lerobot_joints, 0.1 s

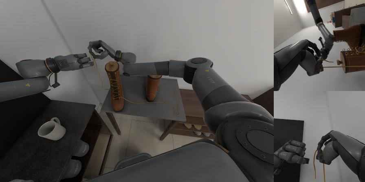R joints 74 44 -82 83 59 40 61, 650 97 388, -4 98 -19, 53 18 83, 0, tips 18 40 108, 24 50 109, 6 45 65, -13 42 58. L joints 94 82 -113 106 39 47 -12, 612 107 359, 71 -63 -32, 53 77 -34, 4, tips 17 -31 108, 25 -61 109, 6 -44 75, -13 -40 67. Torso joints 634. Base. Camera 125 -20 630, 62 -17 -76, -27 -96 0
{"right_j1.pos": 74.0, "right_j2.pos": 43.5, "right_j3.pos": -82.4, "right_j4.pos": 83.2, "right_j5.pos": 59.5, "right_j6.pos": 39.5, "right_j7.pos": 61.3, "right_grip.pos": 0, "right_thumb_x.pos": 17.6, "right_thumb_y.pos": 39.9, "right_thumb_z.pos": 108.0, "right_index_x.pos": 24.2, "right_index_y.pos": 50.3, "right_index_z.pos": 109.1, "right_middle_x.pos": 5.6, "right_middle_y.pos": 44.9, "right_middle_z.pos": 65.0, "right_ring_x.pos": -13.5, "right_ring_y.pos": 42.2, "right_ring_z.pos": 58.0, "left_j1.pos": 94.2, "left_j2.pos": 81.8, "left_j3.pos": -112.7, "left_j4.pos": 106.2, "left_j5.pos": 38.7, "left_j6.pos": 46.6, "left_j7.pos": -11.8, "left_grip.pos": 5, "left_thumb_x.pos": 17.0, "left_thumb_y.pos": -31.4, "left_thumb_z.pos": 107.6, "left_index_x.pos": 25.2, "left_index_y.pos": -60.8, "left_index_z.pos": 108.9, "left_middle_x.pos": 5.6, "left_middle_y.pos": -43.7, "left_middle_z.pos": 74.8, "left_ring_x.pos": -13.1, "left_ring_y.pos": -40.1, "left_ring_z.pos": 66.5, "t1.pos": 633.8, "forward.pos": 0.0, "left.pos": 0.0, "turn_left.pos": 0.0}

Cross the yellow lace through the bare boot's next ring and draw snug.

{"right_j1.pos": 74.0, "right_j2.pos": 43.5, "right_j3.pos": -82.4, "right_j4.pos": 83.1, "right_j5.pos": 59.5, "right_j6.pos": 39.6, "right_j7.pos": 61.3, "right_grip.pos": 0, "right_thumb_x.pos": 18.2, "right_thumb_y.pos": 44.3, "right_thumb_z.pos": 106.0, "right_index_x.pos": 24.3, "right_index_y.pos": 45.9, "right_index_z.pos": 107.1, "right_middle_x.pos": 5.6, "right_middle_y.pos": 44.9, "right_middle_z.pos": 65.0, "right_ring_x.pos": -13.3, "right_ring_y.pos": 41.5, "right_ring_z.pos": 58.1, "left_j1.pos": 93.9, "left_j2.pos": 80.7, "left_j3.pos": -112.1, "left_j4.pos": 106.1, "left_j5.pos": 37.0, "left_j6.pos": 44.2, "left_j7.pos": -18.7, "left_grip.pos": 4, "left_thumb_x.pos": 17.1, "left_thumb_y.pos": -31.4, "left_thumb_z.pos": 107.6, "left_index_x.pos": 25.4, "left_index_y.pos": -61.3, "left_index_z.pos": 109.2, "left_middle_x.pos": 5.6, "left_middle_y.pos": -43.6, "left_middle_z.pos": 74.9, "left_ring_x.pos": -13.3, "left_ring_y.pos": -40.0, "left_ring_z.pos": 67.2, "t1.pos": 633.8, "forward.pos": 0.1, "left.pos": 0.0, "turn_left.pos": 0.0}
